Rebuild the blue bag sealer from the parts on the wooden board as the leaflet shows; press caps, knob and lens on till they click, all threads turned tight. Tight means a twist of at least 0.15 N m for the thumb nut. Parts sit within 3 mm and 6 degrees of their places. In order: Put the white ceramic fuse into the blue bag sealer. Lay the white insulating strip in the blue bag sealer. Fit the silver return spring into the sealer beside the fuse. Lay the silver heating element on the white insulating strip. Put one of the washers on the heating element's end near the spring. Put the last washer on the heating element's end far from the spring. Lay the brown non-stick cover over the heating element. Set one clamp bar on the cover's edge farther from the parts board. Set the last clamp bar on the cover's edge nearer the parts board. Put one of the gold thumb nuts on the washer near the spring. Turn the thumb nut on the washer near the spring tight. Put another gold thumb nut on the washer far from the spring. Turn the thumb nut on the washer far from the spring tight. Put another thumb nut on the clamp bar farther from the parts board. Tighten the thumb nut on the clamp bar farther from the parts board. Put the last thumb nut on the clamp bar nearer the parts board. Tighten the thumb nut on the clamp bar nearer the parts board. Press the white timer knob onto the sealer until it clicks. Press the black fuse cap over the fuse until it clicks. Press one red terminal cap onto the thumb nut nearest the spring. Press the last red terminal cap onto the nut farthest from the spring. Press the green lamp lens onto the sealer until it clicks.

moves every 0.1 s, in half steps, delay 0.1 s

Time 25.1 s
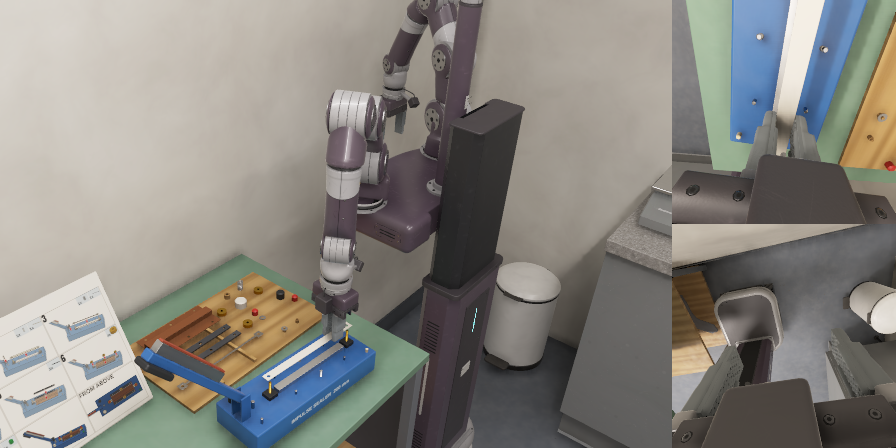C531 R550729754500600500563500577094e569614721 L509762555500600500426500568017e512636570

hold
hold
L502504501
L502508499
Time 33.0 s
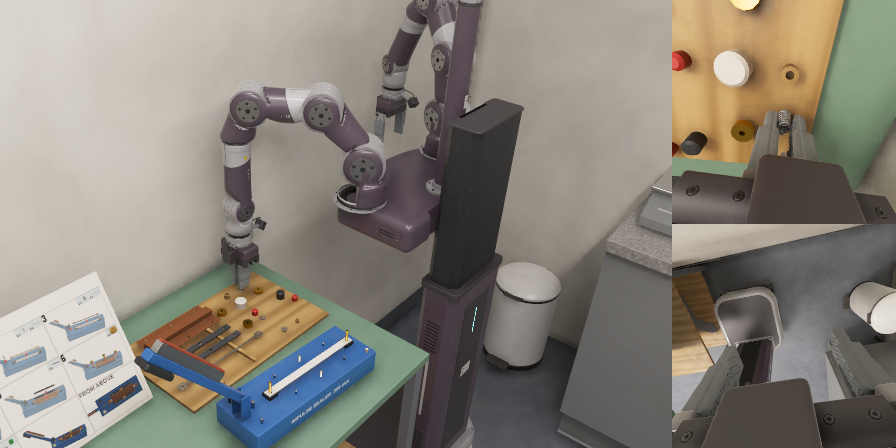C531 R549729754501600499563500577094e569614721 L448783628500600500426500567015e457656628

hold
L502498499500500500500
hold
L500500500500500500497
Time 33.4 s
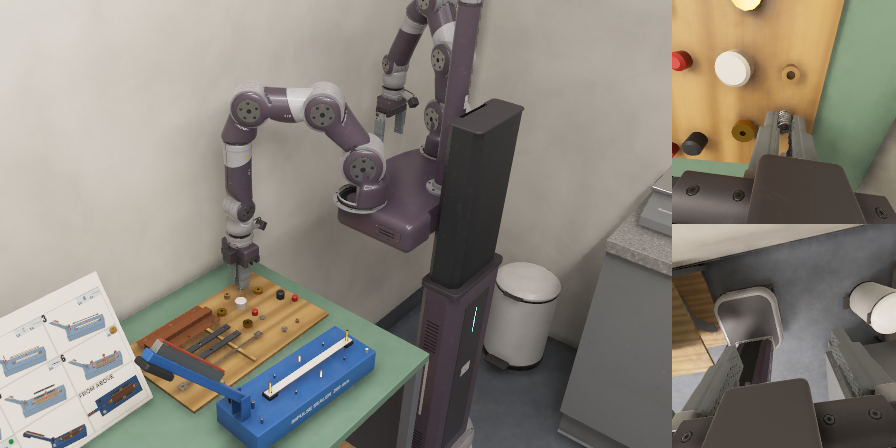C531 R549729754500600499563500577094e569614721 L448783628500600500426500567014e458656628

hold
hold
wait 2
L502482501
L502464499
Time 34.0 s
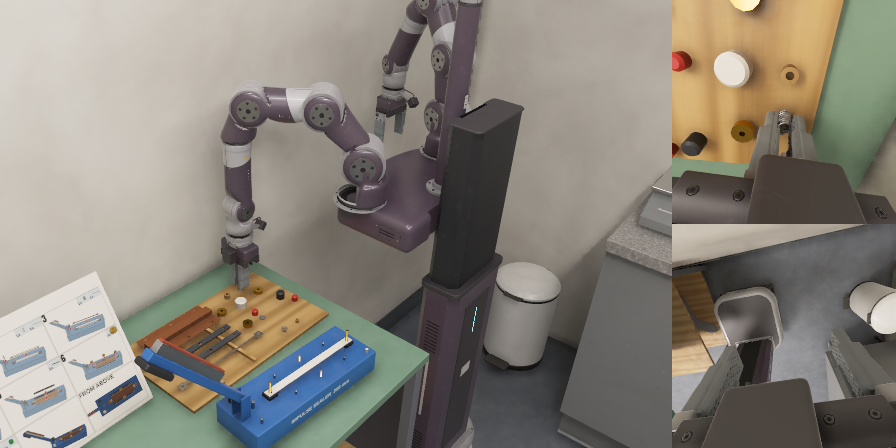C531 R549729754501600499563500577094e569614721 L448783628500600500426500567014e457656628

L504458486
L508460471
L513468441
L518478414
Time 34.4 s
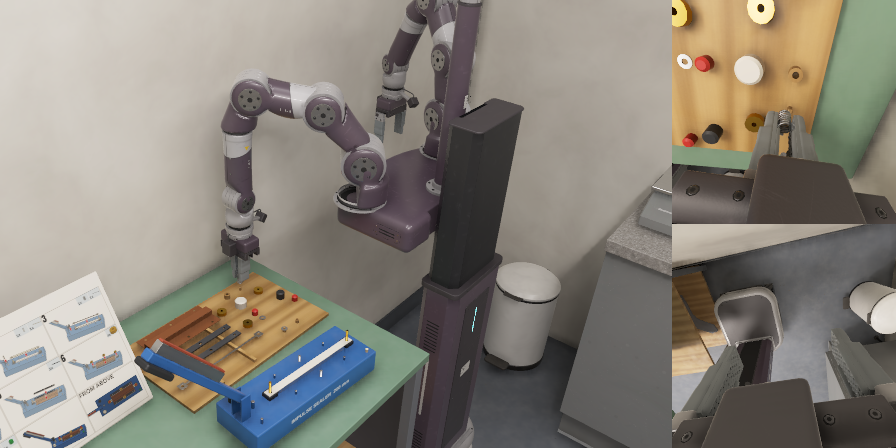C531 R549729755501600499563500577094e569614721 L449774622500600500426500567014e459647622

L522484398
L523486394
L521486394
L522488400
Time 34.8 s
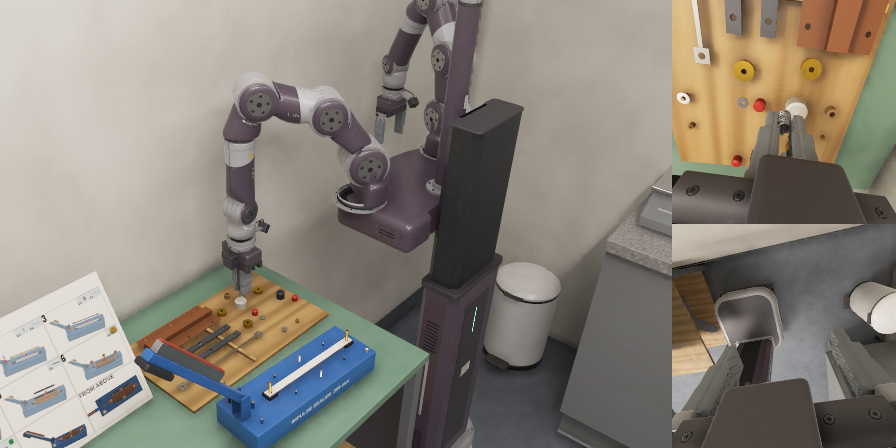C531 R549729754500600499563500577094e569614721 L453771603500600501426499567014e462644608

L519490418
L518496441
L514498454
L514496456
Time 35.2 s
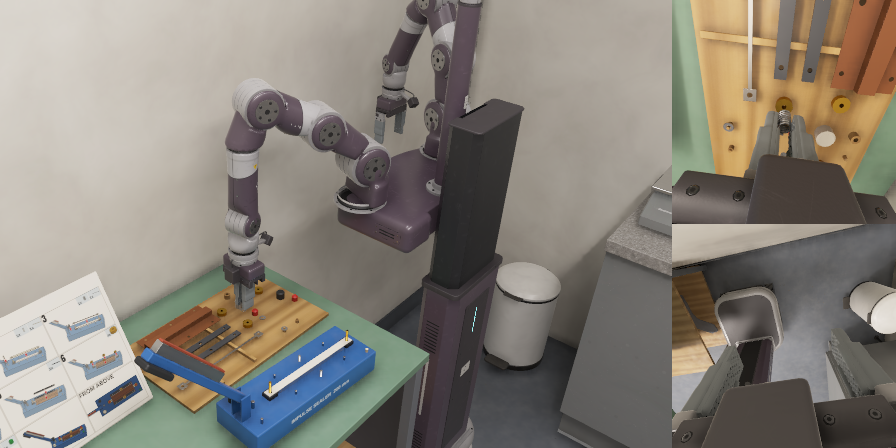C531 R549729754500600499563500577094e569614721 L456769587499600501426499567014e465642593

L514492448
L517490426
L521490404
L523488394
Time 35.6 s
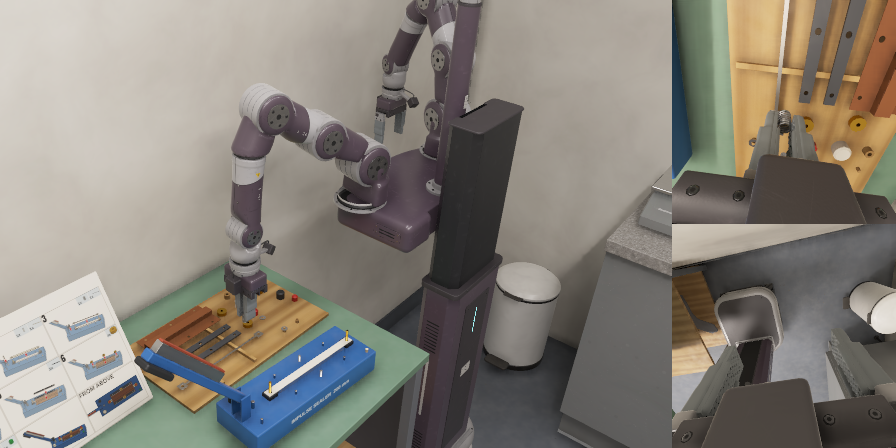C531 R549729754500600499563500577094e569614721 L459767574500600500426499567014e470642585

L524486393
L522484392
L520484392
L522486392
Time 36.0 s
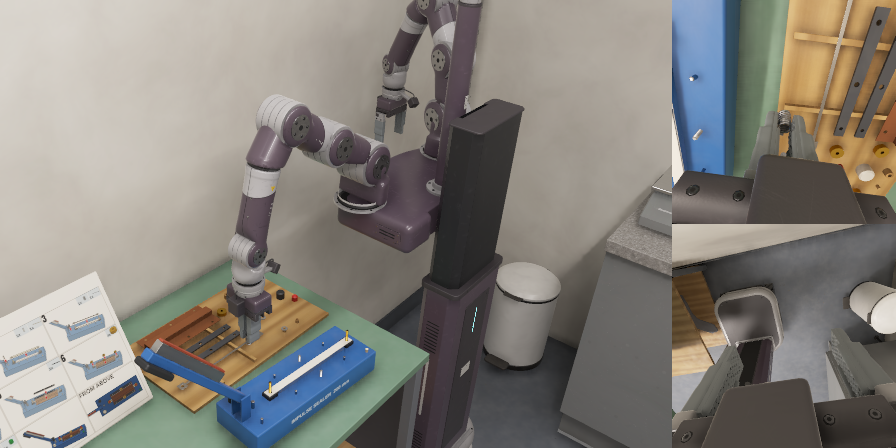C531 R549729754500600499563500577094e569614721 L463765551499600501426499567014e480643574

L522486392
L520486393
L517486395
L515488403
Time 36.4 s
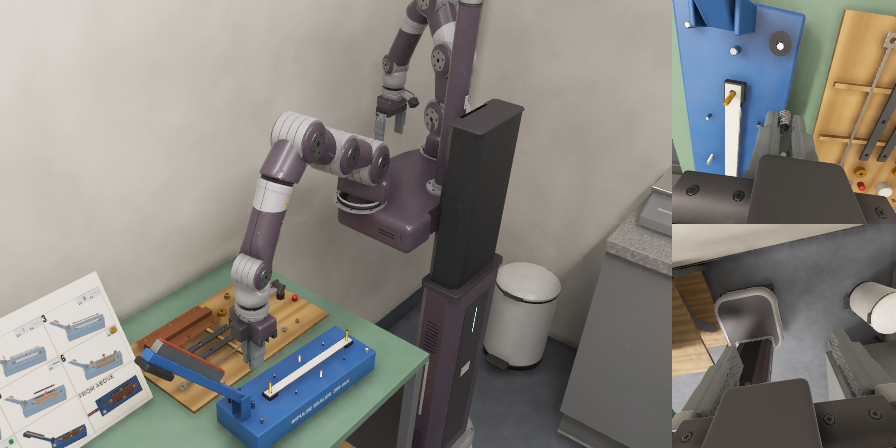C531 R549729754500600499563500577094e569614721 L467762529500600501426499567014e487647565

L513490412
L507492434
L503494457
L501496480
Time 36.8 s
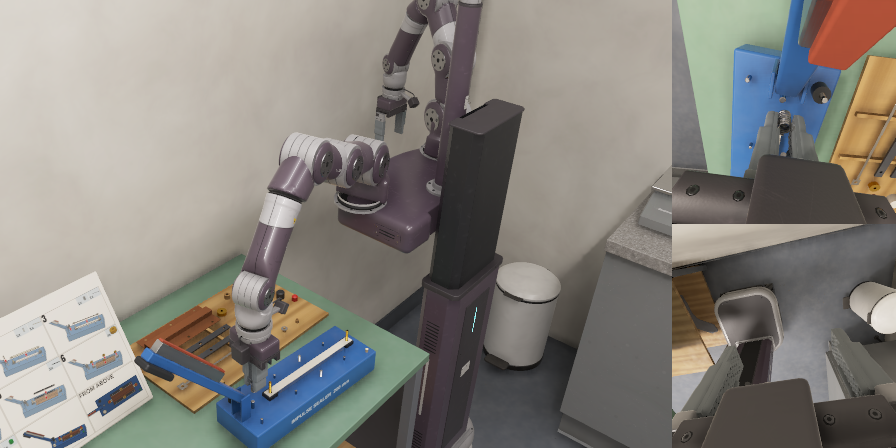C531 R549729754500600500563500577094e569614722 L470761511500600501426499567014e492656558

hold
hold
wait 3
L499500504
hold
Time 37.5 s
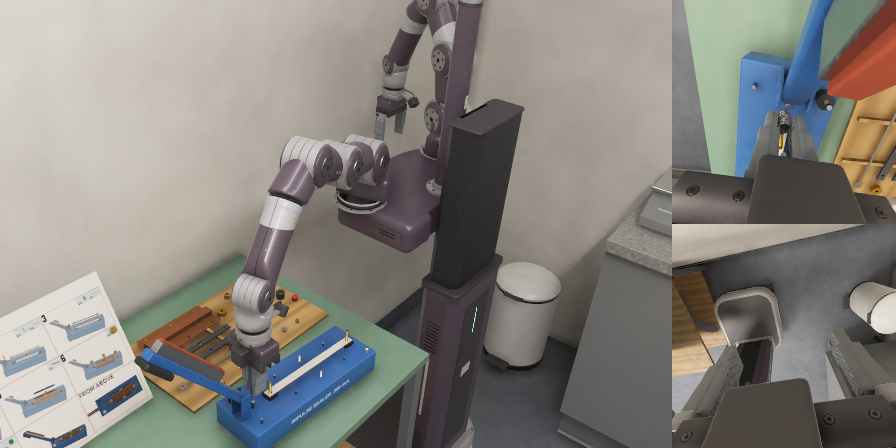C531 R549729754500600500563500577094e569614721 L470761510500600500426500567014e492657558

hold
hold
L499508504
L497518505
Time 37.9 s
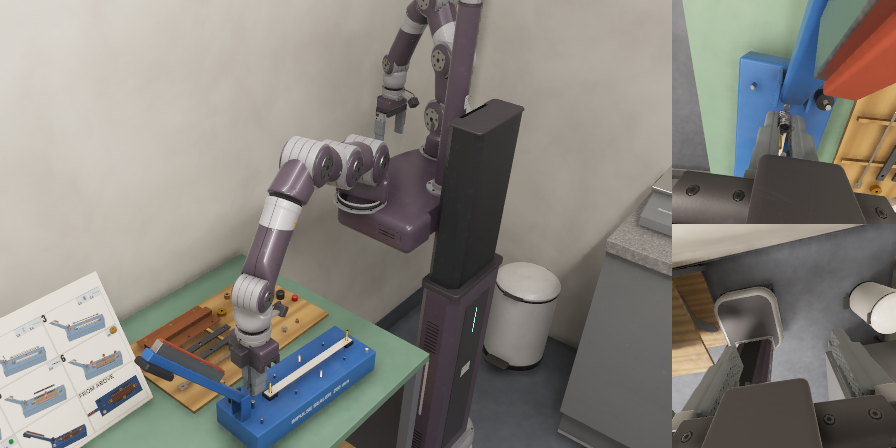C531 R549729754500600500563500577094e569614721 L470761511500600500426500567014e492657558

L497522505
L499516504
L499510502
L502506501
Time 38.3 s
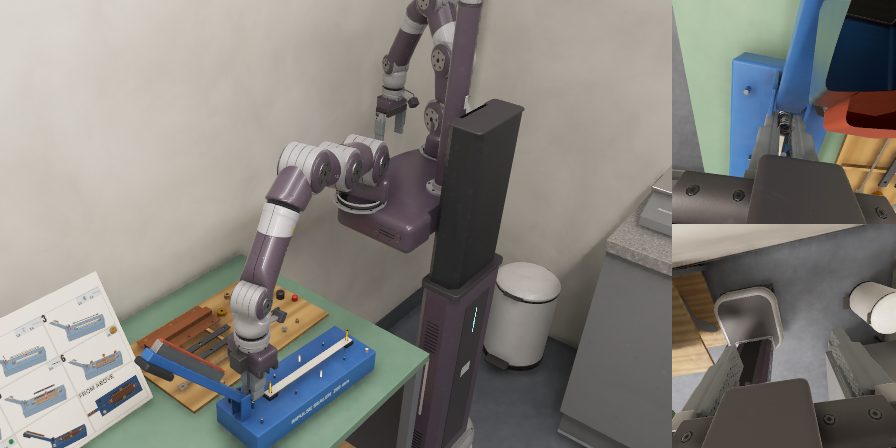C531 R549729754500600500563500577094e569614721 L469765511500600500426500567014e491659557

L502506501
L501504502
L499502502
hold
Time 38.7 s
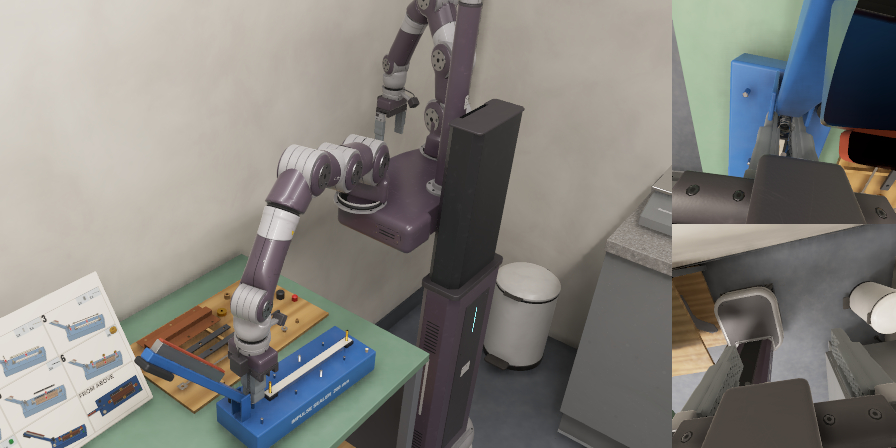C531 R549729754500600500563500577094e569614721 L469767511500600500426500567014e491661557

hold
hold
L501510502
L501522502
L501518502
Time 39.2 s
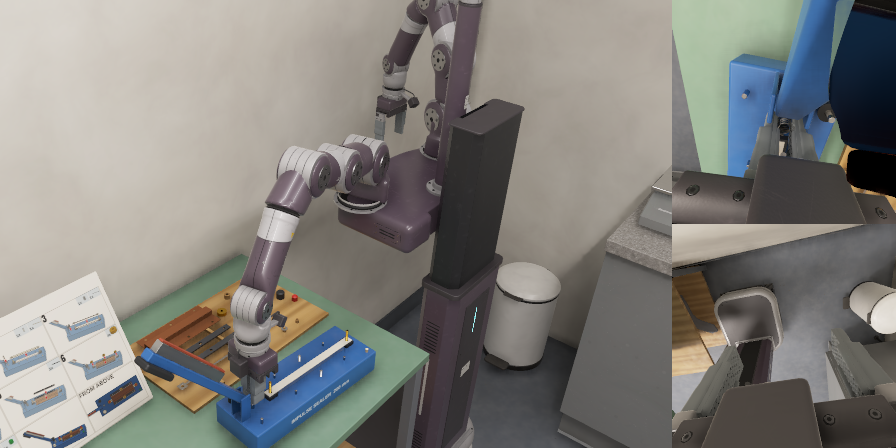C531 R549729754500600500563500577094e569614721 L469768511500600500426500567014e490661557

L500506500
hold
hold
L501498502500500500507
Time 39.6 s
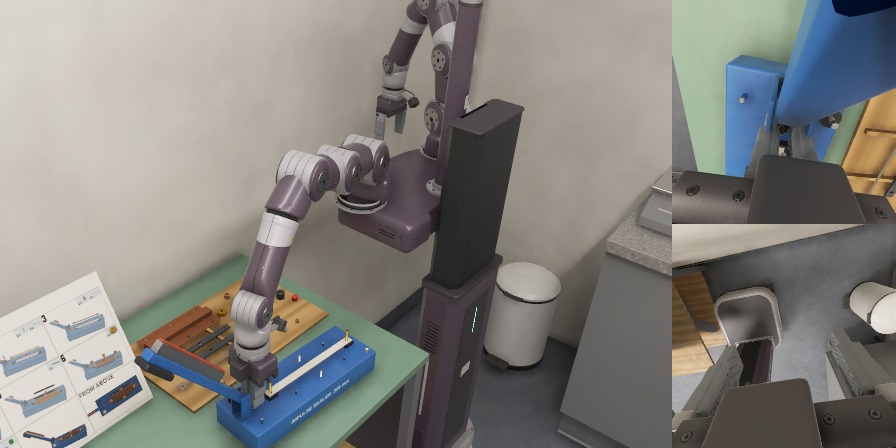C531 R549729754500600500563500577094e569614722 L469770511500600500426500567014e490663556

hold
hold
hold
L499494502
L499478502
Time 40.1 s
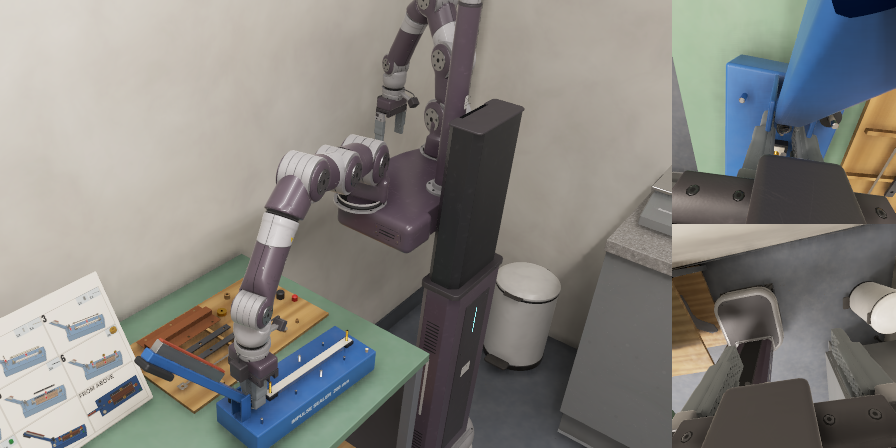C531 R549729754500600500563500577094e569614721 L469770511500600500426500567021e490663556

L500460500
L502450501
L502448507
L498462522
